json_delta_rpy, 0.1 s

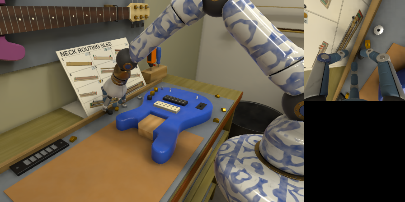R 699 29 58, 50 -8 -86, -85 15 -51, 34, tips 0 -25 147, 22 12 147, -22 12 147. Base. Camera 139 558 459, 49 -75 -45, -83 -56 3

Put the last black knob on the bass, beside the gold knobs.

{}
